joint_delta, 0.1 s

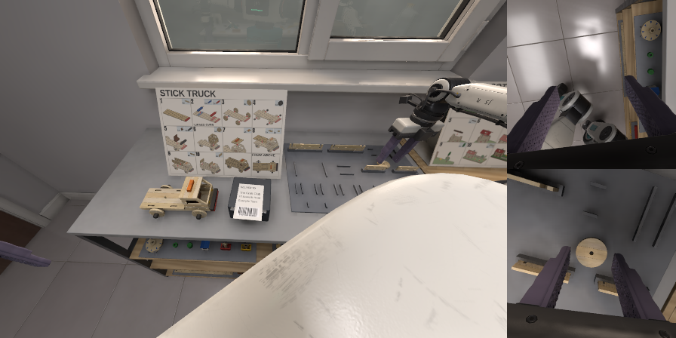R joints 82 103 -96 71 -83 77 -5, 234 -722 40, 0 1 -100, -47 -88 -1, 55. L joints 103 65 -95 120 -82 93 -70, 380 280 147, -1 1 -100, 82 -57 -1, 86. Torso joints 268. Base. Head -33 49. Camera 136 -43 499, 55 -36 -75, -55 -84 0

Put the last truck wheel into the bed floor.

R498499496503501492502500 B500500500
